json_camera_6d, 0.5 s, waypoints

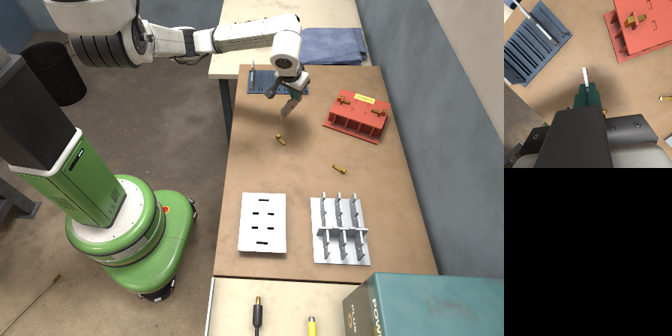R 146 -245 991, 26 26 93, 80 49 -36, 6. Base. Camera 823, -3 -56 -83
{"arm": {"position": [0.146, -0.245, 0.991], "rotation": [0.548, -0.832, 0.086, 0.796, 0.487, -0.358], "gripper": 0.006}, "base": [0.000, 0.000, 0.000]}

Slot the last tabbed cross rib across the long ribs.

{"arm": {"position": [0.205, -0.087, 0.878], "rotation": [0.823, -0.559, -0.102, 0.438, 0.738, -0.513], "gripper": 0.000}, "base": [0.000, 0.000, 0.000]}
